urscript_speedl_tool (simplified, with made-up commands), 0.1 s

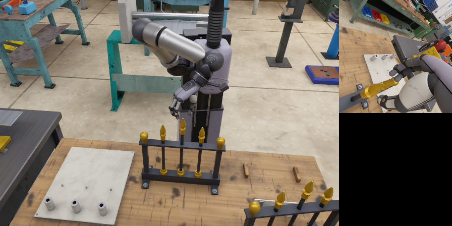R 47 571 729, -7 100 -7, -90 -9 -43, 36, tips 13 15 104, 20 64 105, 5 64 105, -8 34 56. Base. Camera 906, 0 61 79, 100 0 0

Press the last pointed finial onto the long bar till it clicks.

speedl(in_tool([-0.173, 0.086, -0.024, -0.22, 0.60, 0.13]), a=5)
rq_move(139)
set_thumb([0.000, 0.000, 0.000])
set_index([0.000, 0.000, 0.000])
set_middle([0.000, 0.000, 0.000])
set_ring([0.000, 0.000, 0.000])
set_base([0.000, 0.000, 0.00])
